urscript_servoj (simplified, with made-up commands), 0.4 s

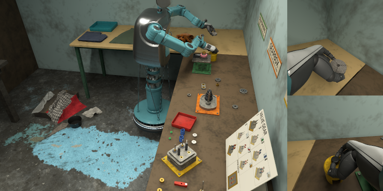R joints 66 -7 -89 74 8 -69 134, 536 179 85, 28 59 -75, 90 -43 0, 11, tips 18 28 107, 18 64 108, 7 44 71. L joints 73 72 -80 129 20 -83 151, 521 356 197, 67 -22 -71, -32 -95 -1, 35, tips 15 -12 124, 15 -79 125, 7 -45 63. Torso joints 307. Base. Camera 458 -1973 1086, -23 78 -58, 97 24 -5
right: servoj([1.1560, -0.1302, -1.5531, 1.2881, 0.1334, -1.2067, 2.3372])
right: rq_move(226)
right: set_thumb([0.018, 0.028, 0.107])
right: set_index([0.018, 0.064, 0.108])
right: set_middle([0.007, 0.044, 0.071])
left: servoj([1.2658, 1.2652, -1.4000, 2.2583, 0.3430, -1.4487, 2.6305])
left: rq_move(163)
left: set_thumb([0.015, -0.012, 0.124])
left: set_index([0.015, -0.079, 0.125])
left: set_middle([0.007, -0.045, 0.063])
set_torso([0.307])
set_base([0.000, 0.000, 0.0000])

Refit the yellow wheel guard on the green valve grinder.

right: servoj([1.3077, -0.1034, -1.4989, 1.4496, 0.2836, -1.3653, 2.3070])
right: rq_move(255)
right: set_thumb([0.018, 0.037, 0.102])
right: set_index([0.020, 0.053, 0.103])
right: set_middle([0.007, 0.044, 0.067])
left: servoj([1.2651, 1.2655, -1.4003, 2.2596, 0.3419, -1.4495, 2.6315])
left: rq_move(203)
left: set_thumb([0.016, -0.031, 0.122])
left: set_index([0.017, -0.060, 0.122])
left: set_middle([0.007, -0.045, 0.062])
